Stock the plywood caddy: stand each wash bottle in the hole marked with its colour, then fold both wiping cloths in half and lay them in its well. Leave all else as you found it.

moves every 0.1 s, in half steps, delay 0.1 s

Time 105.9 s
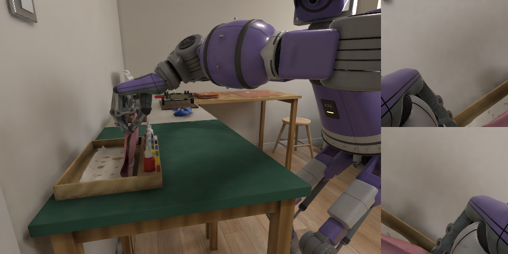C515 R451532413466594494408465484000t516530624i523544624m506543624r489543556e516502492 L459532367466594494592534517000t516469623i522456623m506458623r490457556e557497326

R463530493 L463530493
R461528492 L458526494
R459528492 L458528494
R461528492 L463528493
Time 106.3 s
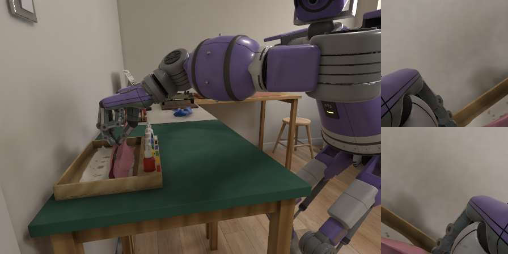C515 R442538412466594494408466484000t516530624i523544624m506543624r489543556e515505487 L450538365466594494593534517000t516469623i522456623m506458623r490457556e553501331

R463530493 L465532493
R467534494 L465534493
R466536495 L467536494e482508531
R467538494 L467536494
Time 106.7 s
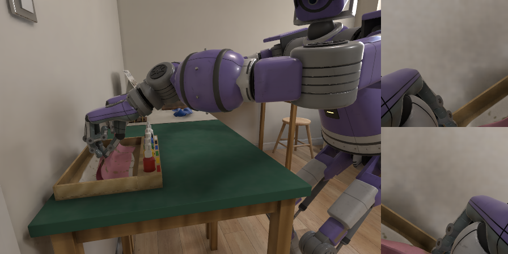C515 R435545411466594494408466484000t516530624i523544624m506543624r489543556e515508482 L443546364466594494593534517000t516469623i522456623m506458623r490457556e550503338

R467536494 L467534494
R469536494 L468536496
R471534494e499506471 L470536496
R476526497 L476526495
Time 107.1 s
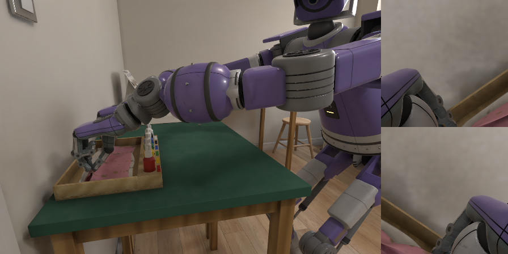C515 R428553409466594494408466484000t516530624i523544624m506543624r489543556e514510475 L436553363466594494593534517000t516469623i522456623m506458623r490457556e546506346

R484516499 L484518497
R494508499 L492508498
R498502500
hold
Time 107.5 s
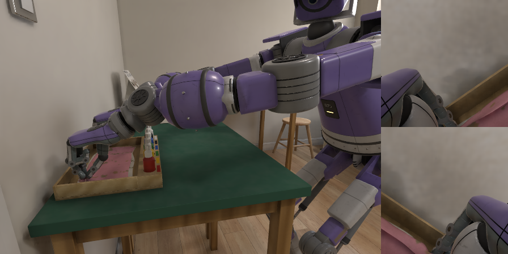C515 R426555409466594494408465484000t516530624i523544624m506543624r489543556e514511473 L434555362466594494592534517000t516469623i522456623m506458623r490457556e545507350

hold
Rm499498499
Rt500506499i500503501m500504501r501499502 Lt500497499i501496501m500495500r500501502
Rt499500500i502514503m500516502r501499505 Lt500502500i502487502m501483502r500501505
Rt500495501i501520503m500522502r501497507 Lt499505501i502476503m500480501r500500507
Rt500493501i501519502m500519501r500498507 Lt499506502i501483502m500480502r500500507
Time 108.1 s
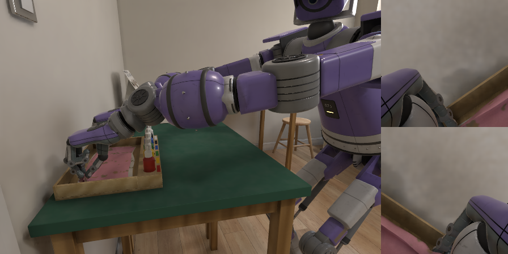C515 R426555409466594494408465484005t515531624i524550626m506554625r490542559e514511473 L434555362466594494592535517007t516469623i524448625m506447624r490458559e545507350

Ri500514500r500499505 Li499488500r500501505
Ri500507499 Lr500502503
Lm500499500
Rr500500501 Li500499500
